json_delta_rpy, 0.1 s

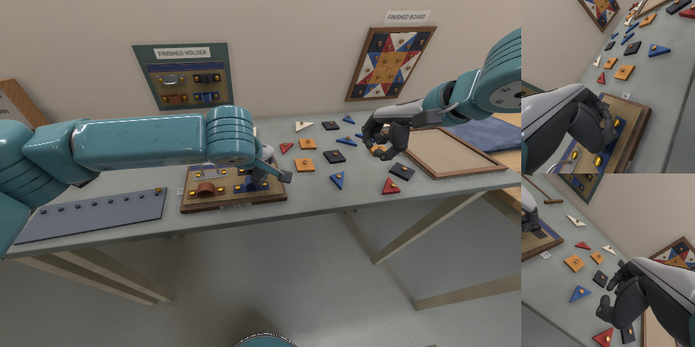R 473 -309 132, 0 0 -100, 100 0 0, 4, tips 18 33 107, 18 61 108, 6 44 74. L 504 -63 45, 0 0 -100, -89 46 0, 0, tips 18 -40 106, 19 -51 108, 7 -43 73. Base. Head -9 46. Camera 207 -12 381, 69 -11 -72, -15 -99 0

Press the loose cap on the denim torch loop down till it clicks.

{"right": {"grip": 0.04}, "left": {"position": {"x": -0.4, "y": -0.5, "z": -5.8}, "middle": {"middle_x": 0.0, "middle_y": 0.0, "middle_z": -1.5}}}
